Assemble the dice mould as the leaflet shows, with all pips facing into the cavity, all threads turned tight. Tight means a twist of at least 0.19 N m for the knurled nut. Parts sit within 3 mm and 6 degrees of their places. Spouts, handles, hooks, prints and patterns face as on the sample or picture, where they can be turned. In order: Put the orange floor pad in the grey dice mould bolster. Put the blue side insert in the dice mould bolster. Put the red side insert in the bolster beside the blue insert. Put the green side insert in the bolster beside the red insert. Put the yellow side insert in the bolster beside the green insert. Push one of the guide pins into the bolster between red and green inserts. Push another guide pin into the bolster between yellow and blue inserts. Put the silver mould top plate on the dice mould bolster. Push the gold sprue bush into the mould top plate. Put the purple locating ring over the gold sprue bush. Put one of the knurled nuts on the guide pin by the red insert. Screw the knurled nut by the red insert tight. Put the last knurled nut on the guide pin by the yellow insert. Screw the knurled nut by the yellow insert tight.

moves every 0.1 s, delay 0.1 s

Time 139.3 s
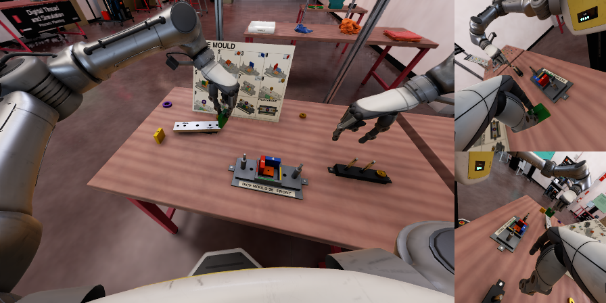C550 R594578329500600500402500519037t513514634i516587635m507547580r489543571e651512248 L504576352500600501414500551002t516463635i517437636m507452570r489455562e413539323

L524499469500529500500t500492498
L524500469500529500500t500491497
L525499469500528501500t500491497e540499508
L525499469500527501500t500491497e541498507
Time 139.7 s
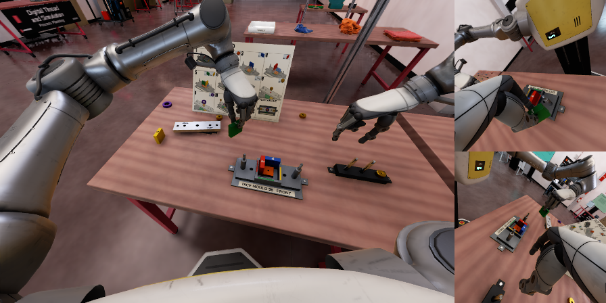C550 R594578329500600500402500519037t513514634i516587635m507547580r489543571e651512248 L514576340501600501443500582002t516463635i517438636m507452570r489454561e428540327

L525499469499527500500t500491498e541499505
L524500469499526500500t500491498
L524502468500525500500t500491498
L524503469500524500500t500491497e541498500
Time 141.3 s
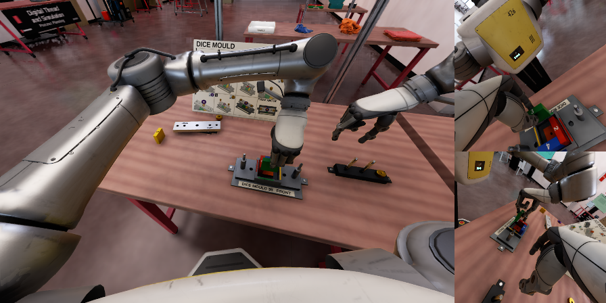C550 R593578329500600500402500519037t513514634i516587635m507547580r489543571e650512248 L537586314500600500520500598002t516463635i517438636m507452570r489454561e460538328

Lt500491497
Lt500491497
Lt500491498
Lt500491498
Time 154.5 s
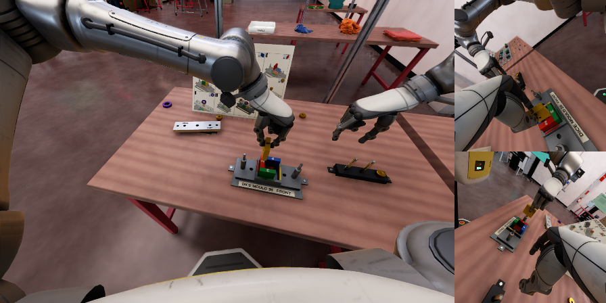C550 R594578329500600500402500519037t513514634i516587635m507547580r489543571e651512248 L537578320499600500402499521003t516463634i517437636m507452570r489455562e430507320

L520518491e524505505
L509516495
L503512497
L500507499
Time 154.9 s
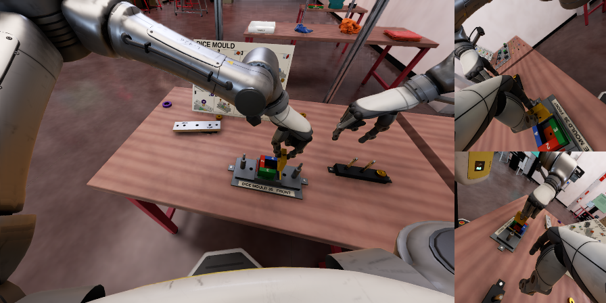C550 R593578329500600500402500519037t513514634i516587635m507547580r489543571e650512248 L545585317499600500402499520003t516463634i517437636m507452570r489455562e437508322

L500504499
hold
hold
hold
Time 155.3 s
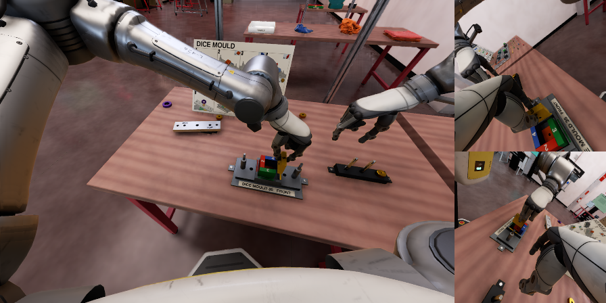C550 R593578329500600500402500519037t513514634i516587635m507547580r489543571e651512248 L546587317499600500402499520003t516463634i517437636m507452570r489455562e437509322

hold
hold
L499499500498500499500
L499500500497500498500
L499503500497500498500
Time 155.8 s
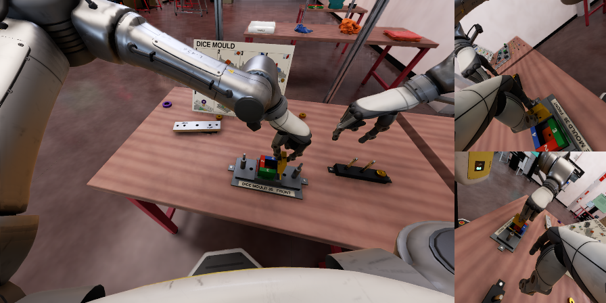C550 R593578329500600500402500519037t513514634i516587635m507547580r489543571e651512248 L546586317500600499402501520003t516463634i517437636m507452570r489455562e437510322

L499505499
L499508499
L499510499
L499512500
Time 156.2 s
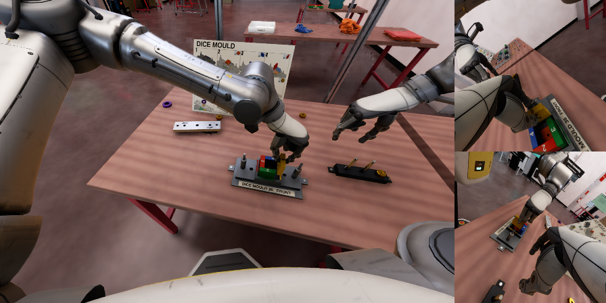C550 R593578329500600500402500519037t513514634i516587635m507547580r489543571e651512248 L546589318502600496402502520003t516463634i517437636m507452570r489455562e436513323

L499512502
L499511502e503505502
L499510500
L499508499
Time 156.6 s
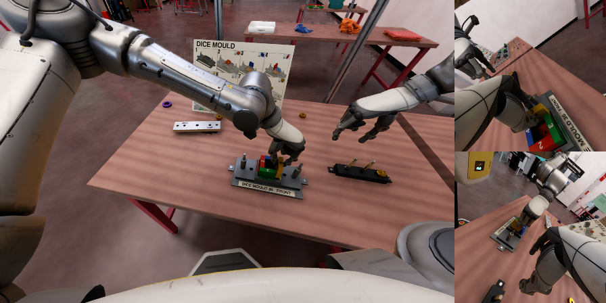C550 R593578329500600500402500519037t513514634i516587635m507547580r489543571e651512248 L546595318502600496402502520003t516463634i517437636m507452570r489455562e438516324

L499508498
L498508499
L498507499
L499505498
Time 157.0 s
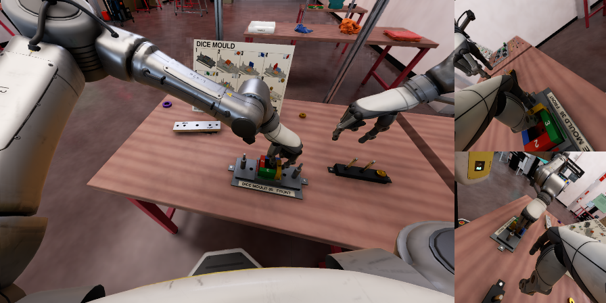C550 R593578329500600500402500519037t513514634i516587635m507547580r489543571e651512248 L545599319502600496402502520003t516463634i517437636m507452570r489455562e438517325

L499504498
L499503498
hold
hold
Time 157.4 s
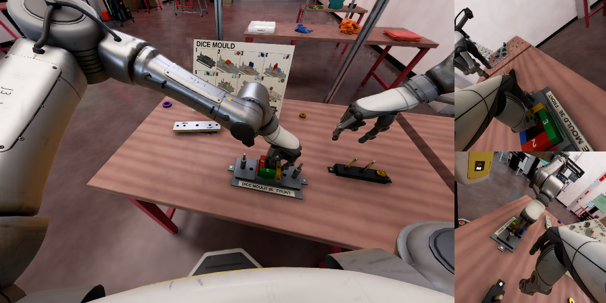C550 R593578329500600500402500519037t513514634i516587635m507547580r489543571e651512248 L545600318502600497402502520003t516464634i517437636m507452570r489455562e438519325

hold
Lt500496499i500504499
Lt500501500i500501500
Li500499500
Lt500501500
Li500499500
Lt500501500i500498500
Lt499505500i499494500m500500501
Lm500500502r500501504
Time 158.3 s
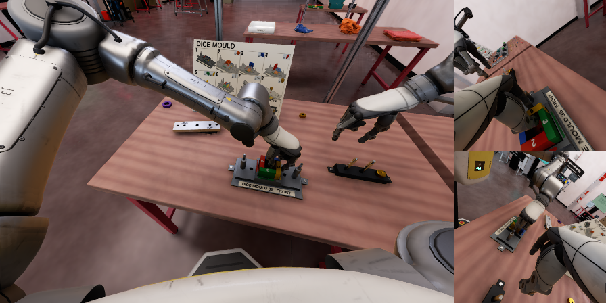C550 R593578329500600500402500519037t513514634i516587635m507547580r489543571e651512248 L545600318502600497402502520006t516466635i517435636m507452570r489455562e438519325

Lt499502500m500503505r500501506
Lm500502505r500501506
R502500498t500501500i500496500 L499496499m500500503r500501505
R506502496t501505500i500493500 L499492499m500500502
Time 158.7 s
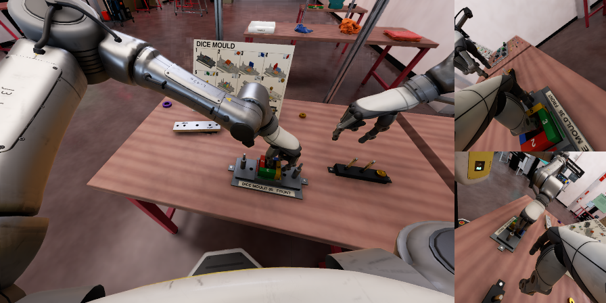C550 R593578329500600500402500519037t513514634i516587635m507547580r489543571e651512248 L545600318502600497402502520011t515469635i516430636m507454575r489456568e438519325

R514505493501501500500t501508500i500490500 L497484501501499500500m499500502
R522508490t502509500i500490500 L494476504501497500500m499501503r500500501
R524510490500501499500t501508500i500490500 L485473511500494500500m500500502e483484493
R521511491t501508500i500495500 L473477520500491500500m500500502
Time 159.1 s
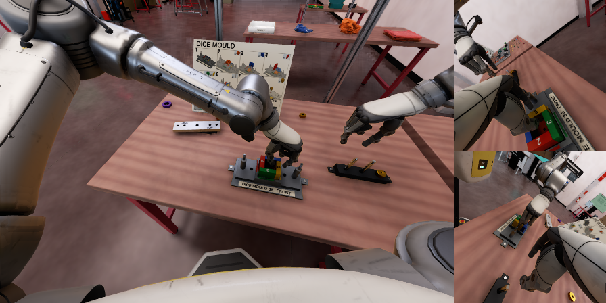C550 R601581326499600501402499520023t514522634i516576635m507547580r489543571e650510243 L544593320502600497402502517010t515469635i516430636m507454578r489457571e434513323

R515511494t501505500 L465480528500488500500m500499502
R509509496500501500500t500502500i500495499m500500499r500500499 L461484532501486500500
R504506497t500499500i500499500m500501500r500501500 L460486533501485501500e468489487
R501503497t500502500i499499500r500501500 L460486533501485501500e470489486
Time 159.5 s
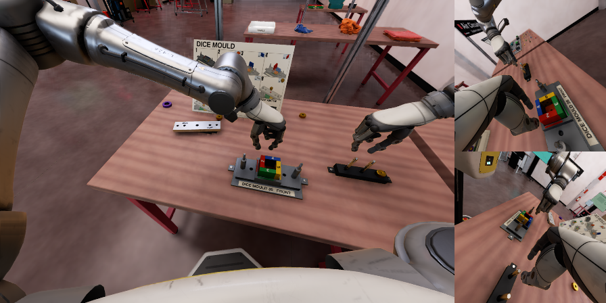C550 R607586324499600500402499521014t515528634i517570635m507547580r489543571e649509241 L529586332502600498400502500011t515469635i516430636m507453580r489457571e419508318

R500501498t500501500i499500500m500500501r500500501 L461486532500484501500e472491486
Rt500506499i500494499m500500499r500500498 L460487533501484501500e474492486
Rt500501500i500499500m500500501r500499500 L459488533501484501500e477493486
Rt500501500i500499500m499500500 L460487533501484501500e479494486
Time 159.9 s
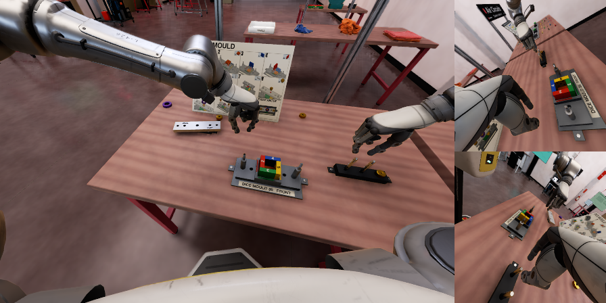C550 R607587324500600500402500521010t515531634i517568635m507547579r489544570e650509241 L513580346502600499403501477011t515469635i516430636m507453580r489457571e407505311

Rt500505499i501496499m500500499r500500499 L461488532501485501500e481497488
Rt500499500i500501500m500500501r500500501 L462489531501487501500e484498490
R499499499t500499501m500500501r500500501 L466493528500489501500e488500493
Ri499504501m500500501r500500501 L471498524500491501500
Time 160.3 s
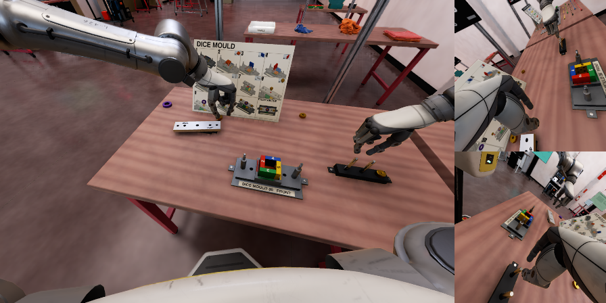C550 R607586324500600500402500521007t516533633i517566634m507547579r489543570e650509241 L499576358501600500409501459011t515469635i516430636m507453580r489457571e400504307

L479503517501494501500
L487506509501497501500
L494505503
hold
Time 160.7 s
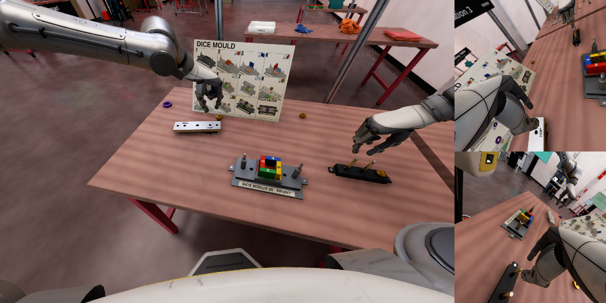C550 R607587324500600500402500521012t515531634i516570635m507547581r489543571e650509241 L490577366500600500413500451011t515469635i516430636m507453580r489457571e397505305

L499500499
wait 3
L499499499500499500500
hold
hold
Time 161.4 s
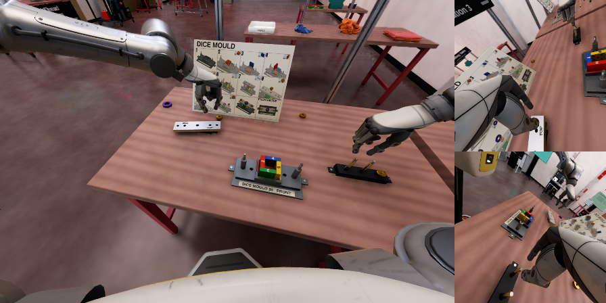C550 R607587324500600500402500521012t515531634i516570635m507547581r489543571e650509241 L489578367500600500413500450011t515469635i516430636m507453580r489457571e397505306

hold
R499503499
R498508499
R498513499500499499500
R499516499
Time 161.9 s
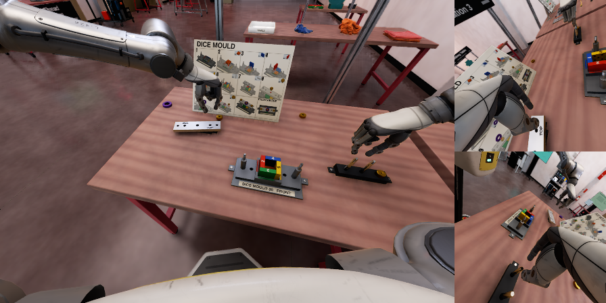C550 R607589324500600500402500521012t515531634i516570635m507547581r489543571e650510243 L489578367500600500413500450011t515469635i516430636m507453580r489457571e397505306

R499515499
R499513499
R499510499
R499507499 L499499498
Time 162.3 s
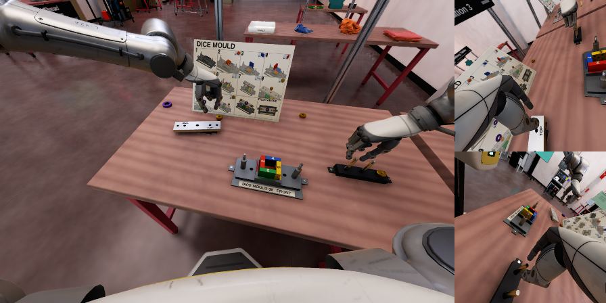C550 R607596324500600500402500520012t515531634i516570635m507547581r489543571e650511245 L489578367500600500413500450011t515469635i516430636m507453580r489457571e397505306

hold
hold
R499499499
Rt501505500i500496500
Rt501506500i500495500
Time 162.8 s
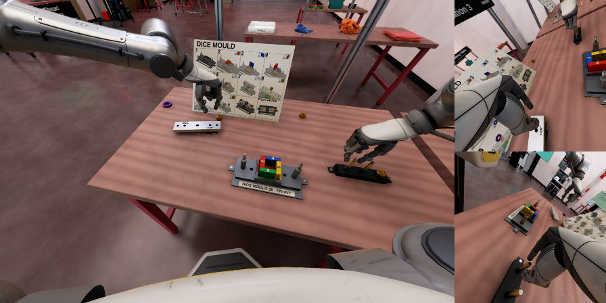C550 R607597324501600500402501520011t515531634i516570635m507547581r489543571e651511245 L489578367500600500413500450011t515469635i516430636m507453580r489457571e397505306

Rt501506500i501495500
Rt501505500i501494500
Rt501505500i501495500
Rt501505500i500495500
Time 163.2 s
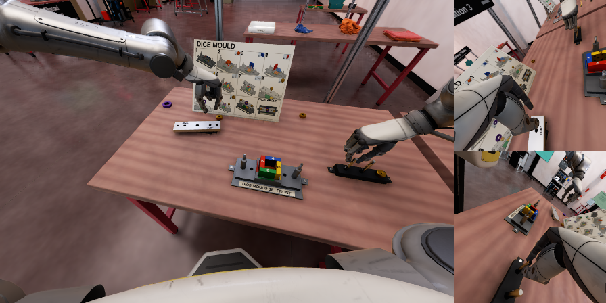C550 R607597324501600500402501520002t516537635i517564636m507547581r489543571e651511245 L489578367500600500413500450011t515469635i516430636m507453580r489457571e397505306

Rt500501499i500498499
Rt501505498i501494498m500500498r500500499
Rt501510496i502490496m500500496r500500497
Rt501511496i502490496r500500497
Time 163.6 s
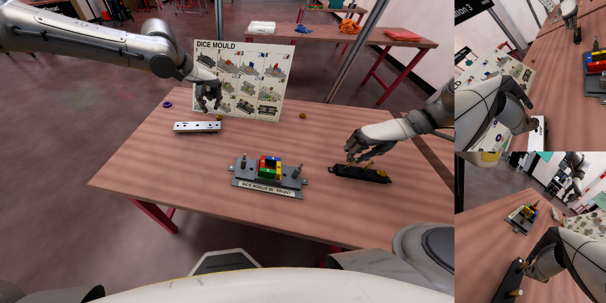C550 R607597324501600500402501520000t517539634i517561636m507547579r489543571e651511245 L489578367500600500413500450011t515469635i516430636m507453580r489457571e397505306

Rt501511497m500500497r500500497
Rt500510497i501490497m500500497r500500497
Rt501510497m500500497r500500497
Rt500510497m500500497r500500497
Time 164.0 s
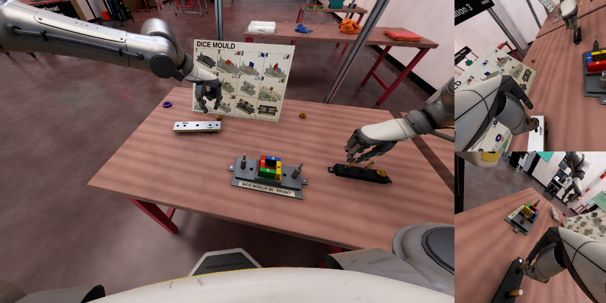C550 R607597324501600500402501520000t517540634i518561635m507547576r489543567e651511245 L489578367500600500413500450011t515469635i516430636m507453580r489457571e397505306

Rt501510497m500500497r500501497
Rt500505498i501495498m500500499r500500499
Rt500501500i500501500m500500502r500500502
Rt500499500m500500502
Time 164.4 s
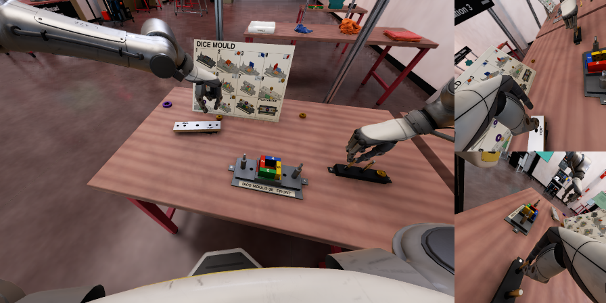C550 R607597324501600500402501520000t517539634i517561635m507547573r489544565e651511245 L489578367500600500413500450011t515469635i516430636m507453580r489457571e397505306

Ri500501500
Rt500499500
Ri500501500
Rt499497500i499503500
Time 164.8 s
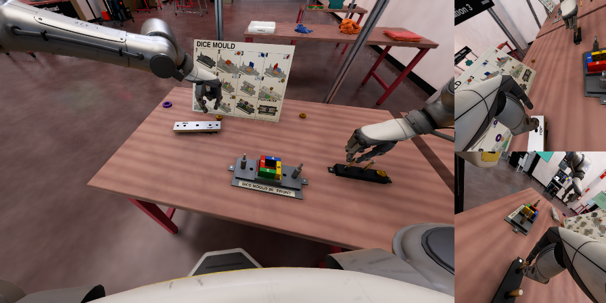C550 R607597324501600500402501520001t516538634i517562636m507547574r489544566e651511245 L489578367500600500413500450011t515469635i516430636m507453580r489457571e397505306

Rt500498500
Rm500500502r500500501
Ri500502500r500500503
R499499498m500500502r500500504
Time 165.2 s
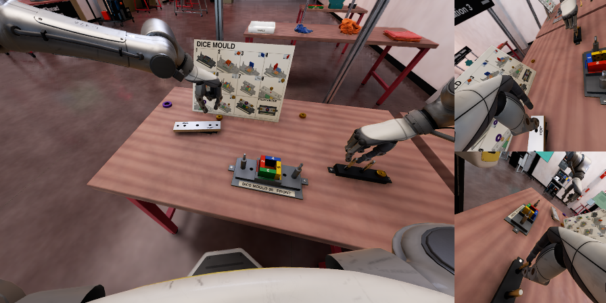C550 R607597324501600500402501520004t516536634i517565636m507547576r489544567e651511245 L489578367500600500413500450011t515469635i516430636m507453580r489457571e397505306

R499499497m500500502
Rt500504500i500496500m500500504r500500502
Rt501505500i500495500
Rt501505500i501495500r500500501
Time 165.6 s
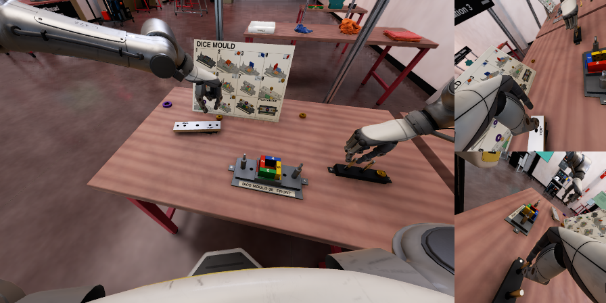C550 R607597324501600500402501520002t516537634i517564636m507547579r489544571e650511245 L489578367500600500413500450011t515469635i516430636m507453580r489457571e397505306

Ri500496500
Rt500504498i501495498m500500499
Rt501508497i502491497m500500497r500500497
Rt501511496i502490496m500500496
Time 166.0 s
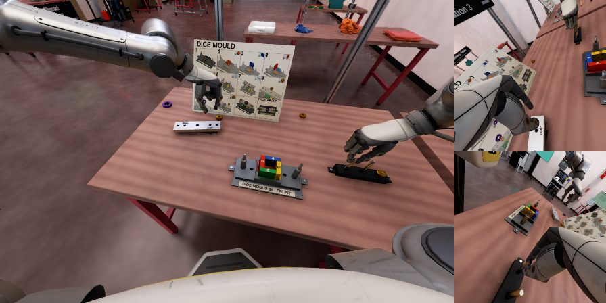C550 R607597324501600500402501520000t517539634i517561636m507547580r489544571e650511245 L489578367500600500413500450011t515469635i516430636m507453580r489457571e397505306

Rt501511497r500500497
Rt501510497m500500497r500500497
Rt501510497m500500497r500500497
Rt501510497i501490497m500500497r500500497
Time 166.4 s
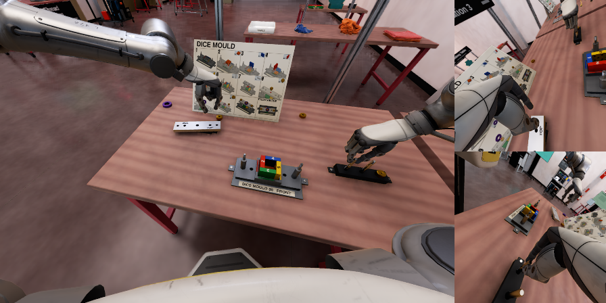C550 R607597324501600500402501520000t517540634i518561635m507548575r489544567e650511245 L489578367500600500413500450011t515469635i516430636m507453580r489457571e397505306

Rt501510497m500500497r500501497
hold
R499496498t501510497i502490496m500500497r500501497
R499491498
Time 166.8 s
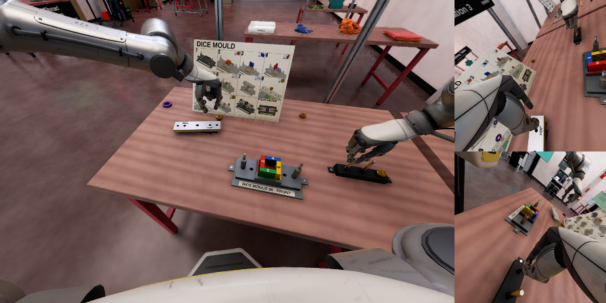C550 R607597324501600500402501520000t517540634i517561636m507548572r489545563e650511245 L489578367500600500413500450011t515469635i516430636m507453580r489457571e397505305

R499481499t501510497m500500497r500501498
R499471499500498500500
R497460499500495500500t501510497m500501498r500501499
R496451499500491500500
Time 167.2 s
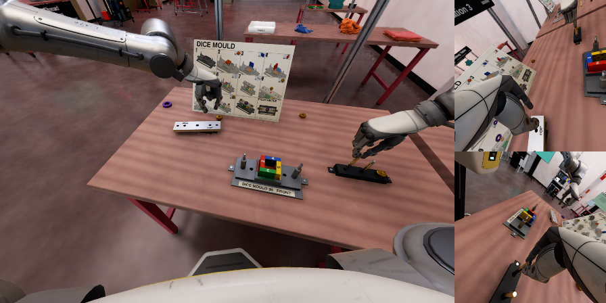C550 R606586324501600500402501517000t517540634i518561635m507548569r489546561e650509242 L489578367500600500413500450011t515469635i516430636m507453580r489457571e397505306

R491446499500488500500
R486444499499487500500
R478447498499486500500
R469451498499484500500
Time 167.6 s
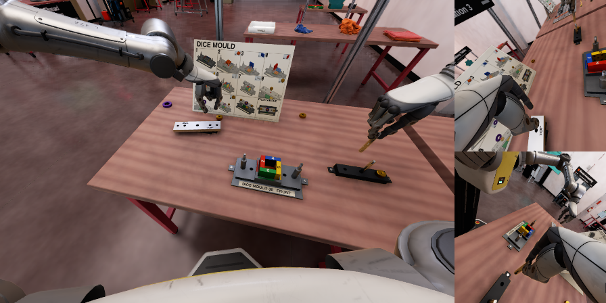C550 R603566324501600501400501502000t517540634i518561635m507549568r489546560e650510243 L489578367500600500413500450011t515469635i516430636m507453580r489457571e397505306

R459462498499484501500
R449475498499483501500
R443487497500483500500
R441495497500483500500e494511555
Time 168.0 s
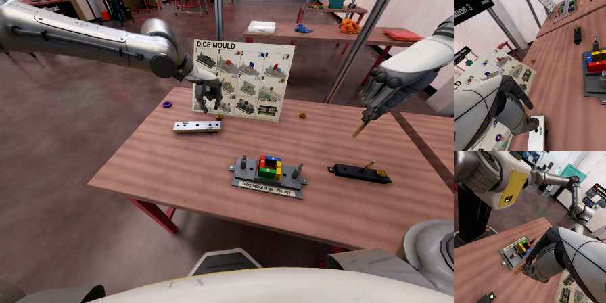C550 R585553323501600500402501479000t517540634i518561635m507549568r489546560e651513255 L489578367500600500413500450011t515469635i516430636m507453580r489457571e397505306

R440499497500483501500
R440500497500483501500
R440500496500483501500
R440500496500483501500
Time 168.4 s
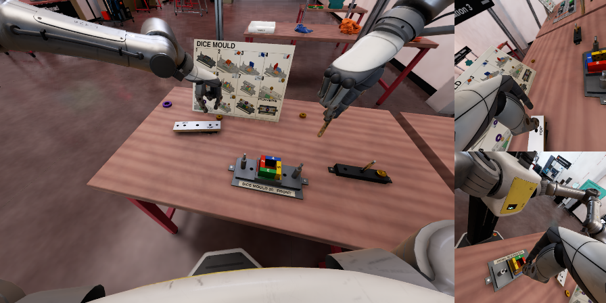C550 R558552322501600501412501453000t517540634i518561635m507549568r489546560e645518285 L489578367500600500413500450011t515469635i516430636m507453580r489457571e397505305

R440504497500483501500
R442510497500484501500e461509560
R448522497500484501500e461513553
R457535497500485501500e465519544
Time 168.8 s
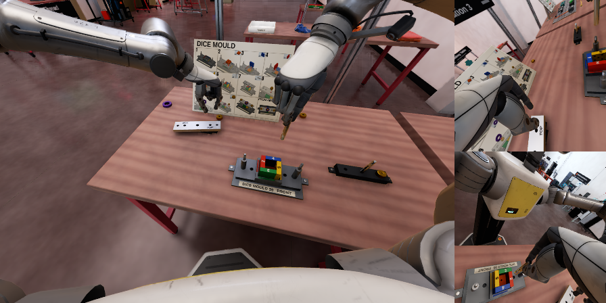C550 R538555321501600501424501436000t517540634i518561635m507549568r489546560e634521304 L489578366500600500413500450011t515469635i516430636m507453580r489457571e397505305

R468544498500486501500e472526535
R479548498500488501500e480528525
R488545498500490501500
R494537498500492501500
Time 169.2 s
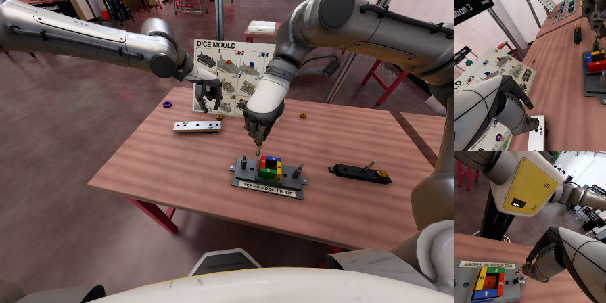C550 R526573320501600500437501422000t517540634i518561635m507549568r489546560e622530319 L490578366500600500413500450011t515469635i516430636m507453580r489457571e397505305

R497526498501495501500
R499517499501497501500
R500510499
R500506499500499500500
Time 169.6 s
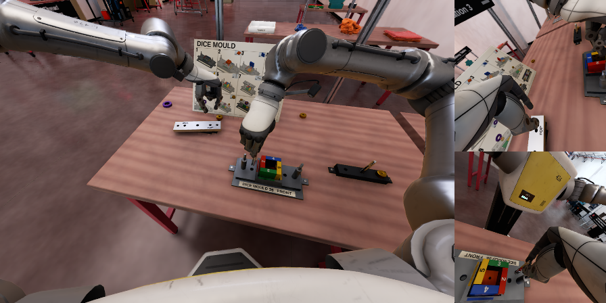C550 R525584320500600500443500418000t517540634i518561635m507549568r489546560e619537322 L490578366500600500413500450011t515469635i516430636m507453580r489457571e397505305

hold
hold
hold
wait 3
Rt502511496i501491497
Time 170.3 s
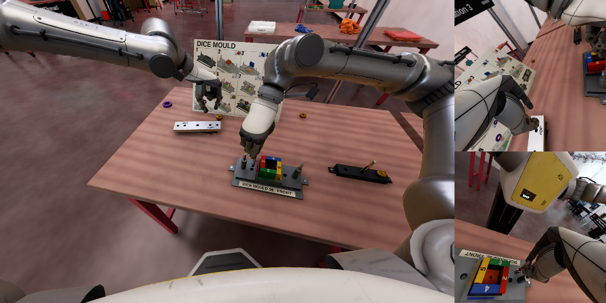C550 R525585320500600500444500417000t517540634i518561635m507549568r489546560e619539322 L490578366500600500413500450011t515469635i516430636m507453580r489457571e397505305

hold
hold
hold
hold
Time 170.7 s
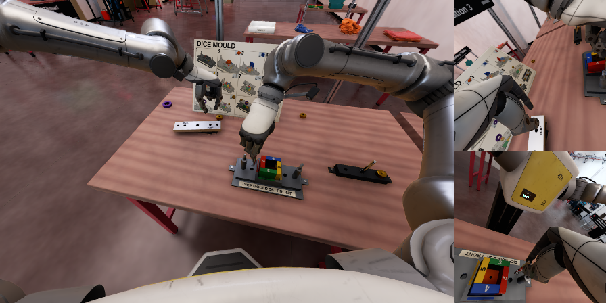C550 R525585320500600500444500417000t517540634i517561635m507549568r489546560e619539322 L490578366500600500413500450011t515469635i516430636m507453580r489457571e397505305

hold
R500503502499500500500
R501506505498500501500
R501507506497500501500
R501507506498501501500
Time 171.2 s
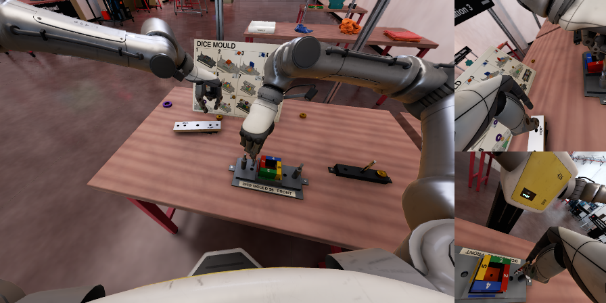C550 R525587322499600498444498418000t517540634i517561635m507549568r489546560e619541322 L490578366500600500413500450011t515469635i516430636m507453580r489457571e397505305

R501510503
R500512500
R499510498
R499507498e499503501
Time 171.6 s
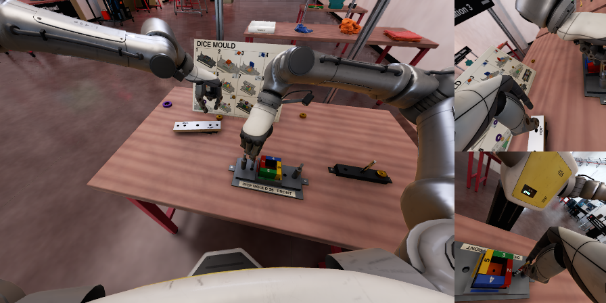C550 R525592323499600497443497418000t517540634i517561635m507549568r489546560e620544322 L490578366500600500413500450011t515469635i516430636m507453580r489457571e397505305

R500504499e499502501
R500503499e498501502
R500502499
R500501499
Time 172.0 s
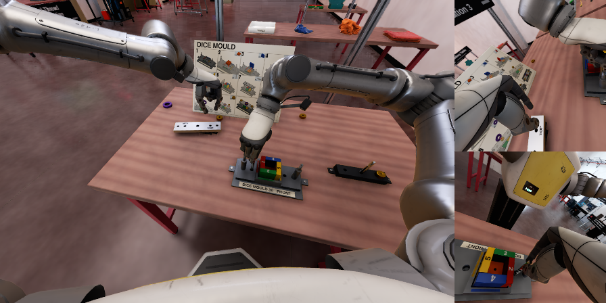C550 R525595323499600497443497418000t517540634i517561635m507549568r489546560e620545322 L490579366500600500413500450011t515469635i516430636m507453580r489457571e397505305

hold
hold
hold
R499500499i502489496
R499502499t502508498i502491497
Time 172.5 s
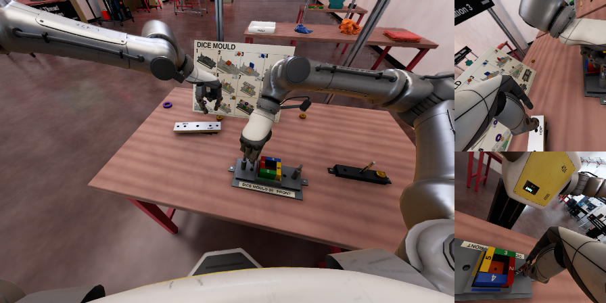C550 R525595323499600497443497418000t517540634i517561635m507549568r489546560e620545322 L490579366500600500413500450011t515469635i516430636m507453580r489457571e397505305

Rt500503499i500497499
Rt500499500i500501500
hold
Rt500499500i500501500
hold
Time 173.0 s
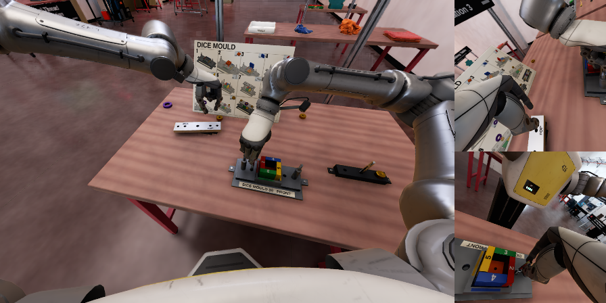C550 R525595323499600497443497418001t517538634i517563636m507549568r489546560e620545322 L490579366500600500413500450011t515469635i516430636m507453580r489457571e397505305

Rt499497500i499503500
hold
Rt500499500m500500501r500500501
Rt500499500m500501504r500498505
Ri500501500m500499507r500499506
